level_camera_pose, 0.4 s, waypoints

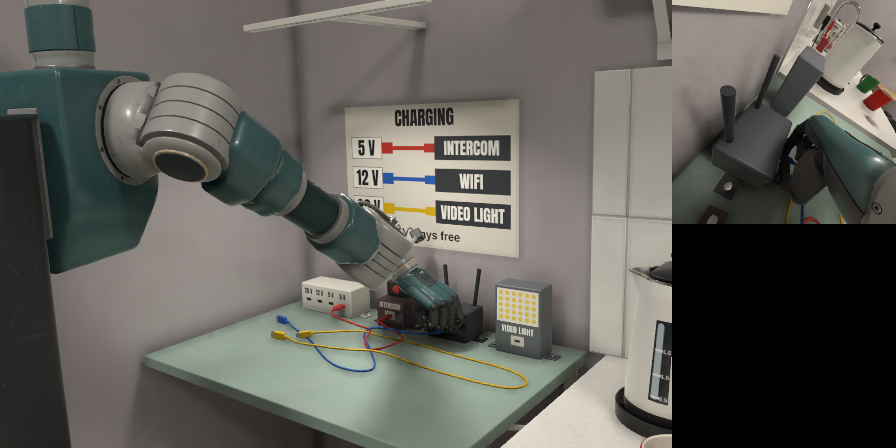R 187 437 1236, 12 99 9, 77 -3 -63, 0, tips 16 36 106, 19 55 108, 7 45 63, -10 43 56, -22 42 51. Base. Camera 455, -1 17 99, 100 5 0
R547609559512599509577497437000t500500500i500500500m500500500r500500500l500500500 B500500500

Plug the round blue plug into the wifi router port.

R547609560512599509578496437000t505518490i504482487
